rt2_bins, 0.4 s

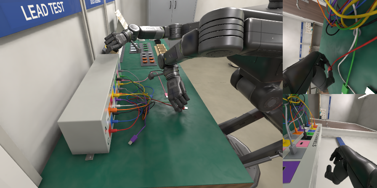R 728 -100 194, 84 34 -42, -17 91 38, 6, tips 17 32 106, 18 62 108, 6 43 74, -10 40 66, -21 39 59. L 381 139 17, -53 20 -82, -35 -94 -1, 5, tips 17 -33 106, 18 -60 107, 7 -45 64, -10 -43 56, -22 -42 52. Base. Camera 572 622 431, -2 -83 -56, -100 4 -2

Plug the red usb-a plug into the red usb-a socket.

0 128 128 128 128 128 128 239 128 128 128 128 128 128 128 128 128 128 128 128 128 128 128 125 119 129 127 129 145 255 128 128 128 128 128 128 128 128 128 128 128 128 128 128 128 128 128 128
